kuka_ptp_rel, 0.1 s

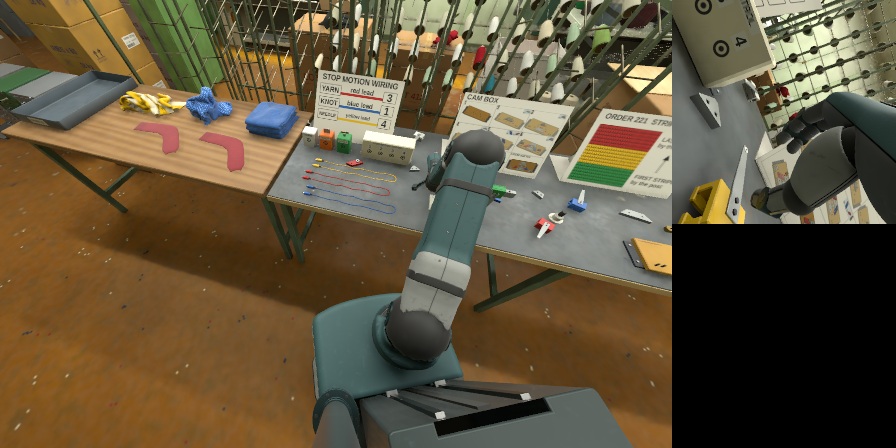R joints 32 54 93 -37 -28, 676 -385 74, 33 -54 -77, 88 -11 45, 55, tips 15 12 125, 22 82 125, 4 82 125. Torso joints 619. Base. Camera 10 162 758, 55 -9 -83, -16 -99 0

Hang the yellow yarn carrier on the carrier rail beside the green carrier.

PTP_REL {A1 0.07, A2 0.70, A3 -0.43, A4 0.10, A5 -0.50}
